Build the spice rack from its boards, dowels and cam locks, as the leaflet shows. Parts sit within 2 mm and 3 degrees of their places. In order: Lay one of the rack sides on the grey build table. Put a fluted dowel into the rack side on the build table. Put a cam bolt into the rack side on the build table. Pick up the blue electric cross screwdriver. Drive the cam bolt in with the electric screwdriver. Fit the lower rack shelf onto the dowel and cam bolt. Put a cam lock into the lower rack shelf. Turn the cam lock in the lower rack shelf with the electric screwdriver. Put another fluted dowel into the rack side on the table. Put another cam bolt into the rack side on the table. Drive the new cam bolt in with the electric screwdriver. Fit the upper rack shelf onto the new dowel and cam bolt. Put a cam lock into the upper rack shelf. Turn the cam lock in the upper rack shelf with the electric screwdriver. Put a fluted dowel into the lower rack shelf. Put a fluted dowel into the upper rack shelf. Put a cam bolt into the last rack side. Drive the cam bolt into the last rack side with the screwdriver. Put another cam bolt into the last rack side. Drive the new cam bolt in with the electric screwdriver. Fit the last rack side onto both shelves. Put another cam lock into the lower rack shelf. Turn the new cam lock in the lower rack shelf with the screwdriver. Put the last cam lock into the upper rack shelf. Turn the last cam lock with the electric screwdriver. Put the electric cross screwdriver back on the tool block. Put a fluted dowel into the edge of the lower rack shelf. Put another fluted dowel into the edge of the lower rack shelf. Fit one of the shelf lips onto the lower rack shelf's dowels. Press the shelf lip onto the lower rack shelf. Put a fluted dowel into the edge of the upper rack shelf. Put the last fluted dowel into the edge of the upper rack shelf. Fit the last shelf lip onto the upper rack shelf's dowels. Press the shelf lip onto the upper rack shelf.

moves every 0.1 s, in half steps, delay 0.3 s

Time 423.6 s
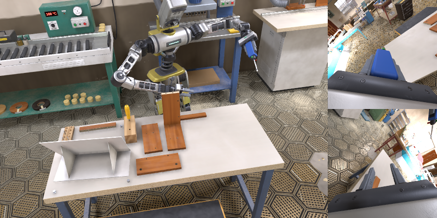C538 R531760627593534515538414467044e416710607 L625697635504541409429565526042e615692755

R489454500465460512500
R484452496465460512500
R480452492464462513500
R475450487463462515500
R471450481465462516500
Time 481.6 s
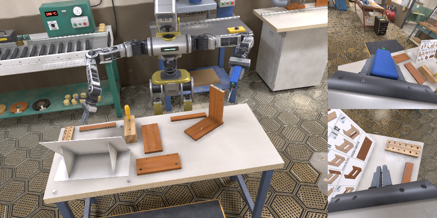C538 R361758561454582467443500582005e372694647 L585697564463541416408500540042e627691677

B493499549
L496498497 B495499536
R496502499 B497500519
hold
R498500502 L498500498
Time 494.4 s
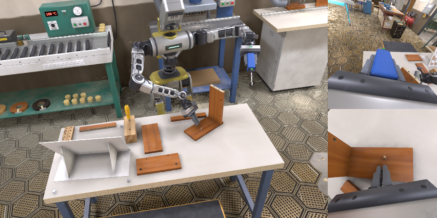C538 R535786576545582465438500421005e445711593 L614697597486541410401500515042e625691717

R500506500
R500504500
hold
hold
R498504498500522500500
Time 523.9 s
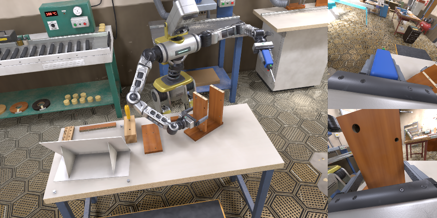C538 R539758571580499560560500420110e440729575 L640696604506541409400500494042e626691723

R499530502
R499526502
R500514500
R500506500
R499502502
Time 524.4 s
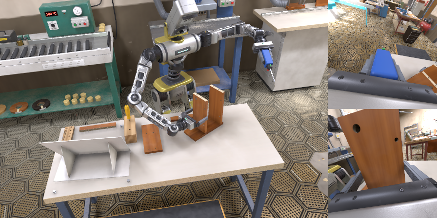C538 R539760571580497560560500420110e441731575 L640696604506541409400500494042e626691723

hold
hold
R500504500498500504510
hold
hold
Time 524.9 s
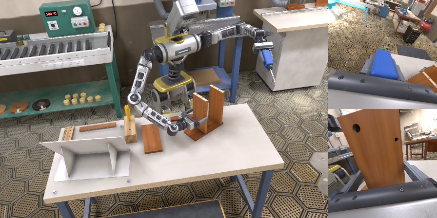C538 R539760572580498560560500420110e440731575 L640697603506541409400500494042e626691723

hold
hold
R496512498
R493524497500500500500
R492532494
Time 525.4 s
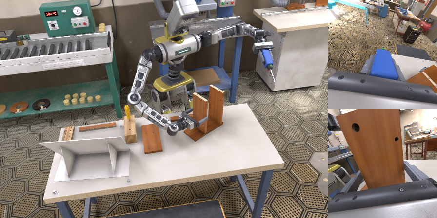C538 R539760572580499560560500420110e440730575 L640696604506541409400500494042e626691723

R490536493
R490538493499500502500
R488542493
R486544492498502504500
R483544488
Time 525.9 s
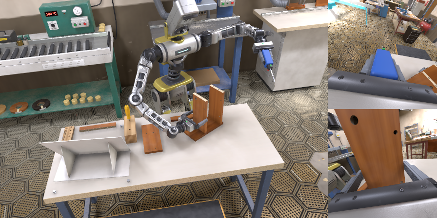C538 R538764571580497560560500420110e442732576 L640696604506541409400500494042e626691723

R470534478499500502500
R455522467
R453510464
R460502471
R477498483
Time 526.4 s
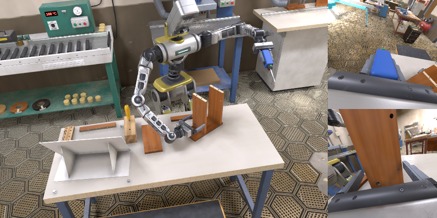C538 R533773567580498560560500420110e445735577 L640697604506541409400500494042e626691723

R492498494
hold
hold
R495482511495502507460e464476497
R490462522490506513460e427452496
R484440530486506518460
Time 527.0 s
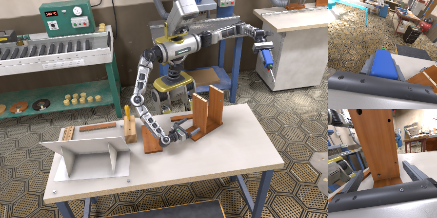C538 R526773562580498560560500420110e444735577 L640696603506541409400500494042e626691723

R482426536483506523460
R484410537478506530460
R486398531476502535470
R493394516473498541500
R501396503472494544500
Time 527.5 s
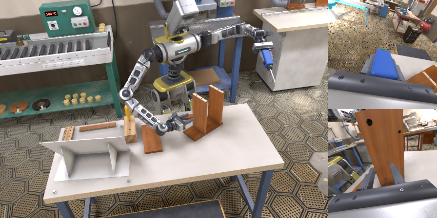C538 R523763567581512557557499418043e426721577 L640697603506541409400500494042e626691723

R509408491472490544500
R515424485473490547500
R520440485473492547500e571446453
R524450486471492546500
R527462492469494545500
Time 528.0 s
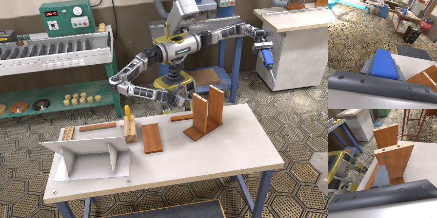C538 R522733572566558548559500420000e420700575 L640697604506541409400500494042e626691723

R529474500467496545500
R532488507464500543500
R534498513463502540500
R535510515467504536500
R533516515470506528500
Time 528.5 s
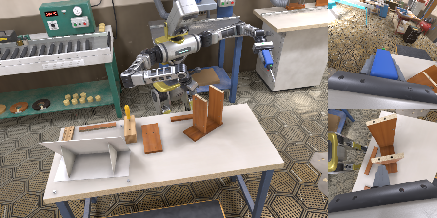C538 R529721569529591529563505423000e443685564 L640697603506541409400500494042e626691723

R519512511480504515500
R507504505
R499500502500500500500
hold
R500500500
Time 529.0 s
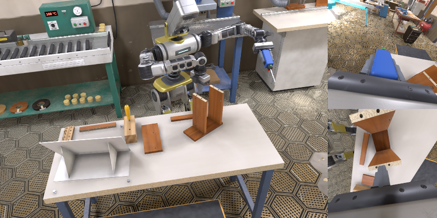C538 R537722572501600501560501420000e465675563 L640697604506541409400500494042e626691723

hold
hold
R497516497
R493532495
R495534496e495508498
R498528499
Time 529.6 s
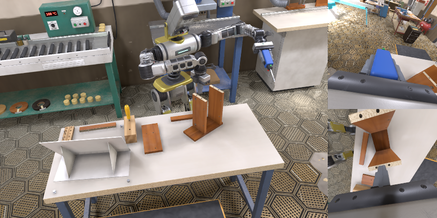C538 R537723572500600500560500420000e466675563 L640697603506541409400500494042e626691723

R500522500
R498522499
R498530499
R498536499
R498538499
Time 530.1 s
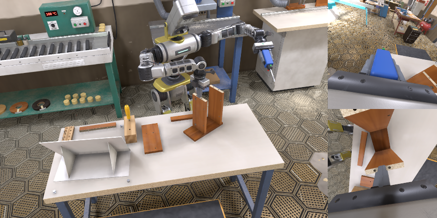C538 R537729572501600500560499420000e465677562 L640696604506541409400500494042e626691723

hold
hold
R499540497
R499546497
hold
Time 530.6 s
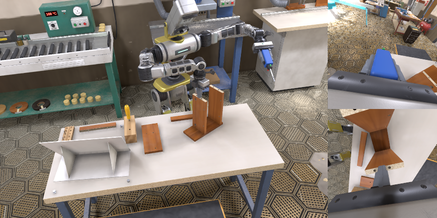C538 R537730572501600500560499420000e464678562 L640696604506541409400500494042e626691723

R496544498
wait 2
R498536499
R498528499
R498518499
R498510499
R498508499
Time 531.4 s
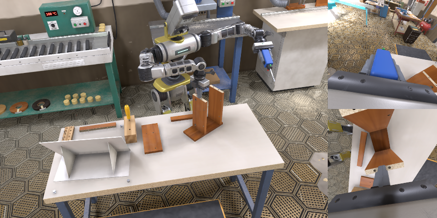C538 R537730572501600500560499420000e465678562 L640696604506541409400500494042e626691723

hold
hold
R498492499
R498476499
R500464500
R501464503
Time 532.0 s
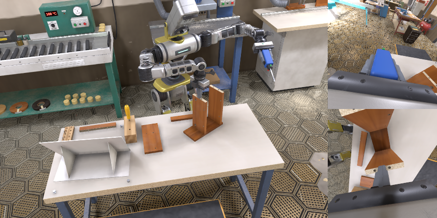C538 R536730571500600500560500420000e465678562 L640696604506541409400500494042e626691723

R500478500
hold
hold
hold
B496500496
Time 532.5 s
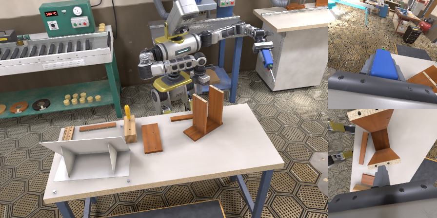C538 R536723571500600500560500420000e465675563 L640696604506541409400500494042e626691723

B486500484
B472501468
R494498504 L495494502 B458502453
L495496502 B448503442
B444503436
L498498501 B444503436
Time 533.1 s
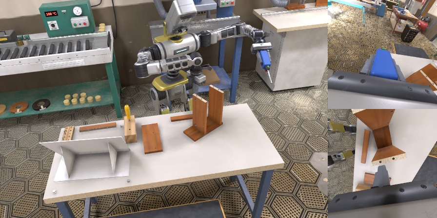C538 R529723575500600501556500417000e456675571 L634697602501541409400500499042e626691722

R500500500 B448503441
B456502450
L504500501 B468501463
B483501479
R504502496 L504502498
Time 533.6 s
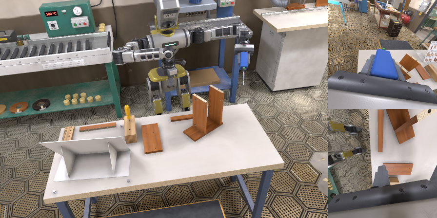C538 R493723600501600500535500406000e422675612 L601696601480541411402500522042e622691719

hold
L502500500
hold
hold
hold
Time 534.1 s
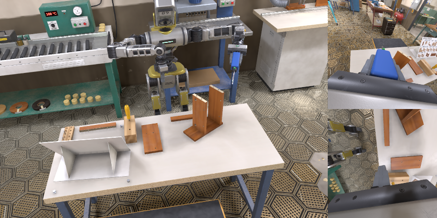C538 R484723609500600500528500404000e414675626 L592697602474541413404500529042e621691719

hold
R478504503506500494529
R452510505513498489500
R427520510517498485500
R411526515519498485500
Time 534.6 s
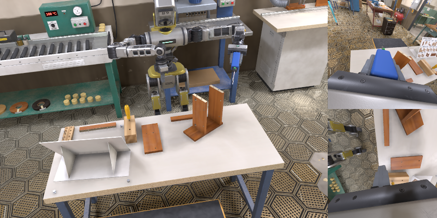C538 R483723609501600501528500404000e414675626 L592697603474541413404500529042e621691719

R399534516519498485500
R393542518519498483500
R393548514517500483500
R395552508513502485500
R398558502511504485500
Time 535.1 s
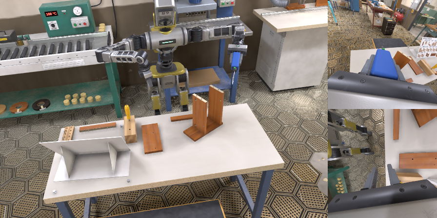C538 R463729612513598515530511405029e392684636 L592697603473541413404500529042e621691719

R402564494509504484500
R407568483505506484500
R409572473503508484500e480508533
R416574465501510484500
R420576457497512486500
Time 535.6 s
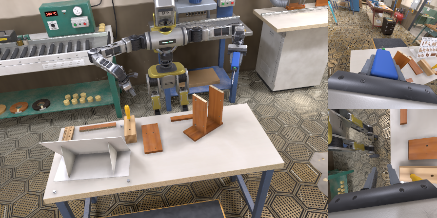C538 R432746613531591527530517406029e374693656 L592696603474541413404500529042e621691719

R427582452493514486500
R433584448491514485500
R443582447489514487500
R453576449486514491500
R464562460486512493500
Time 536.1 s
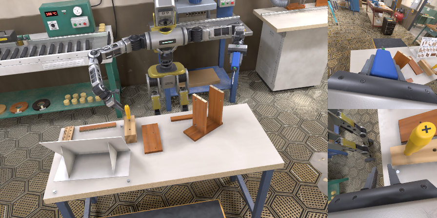C538 R409768602548585521522511403029e372698659 L592696603474541413404500529042e621691719

R476546471490508495500
R489524481494504498500
hold
R500500500
hold
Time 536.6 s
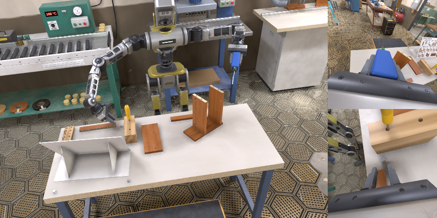C538 R398785591556582508512501401029e378708652 L592696603474541413404500529042e621691719

hold
hold
R500500500
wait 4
R500500498
hold
hold
hold
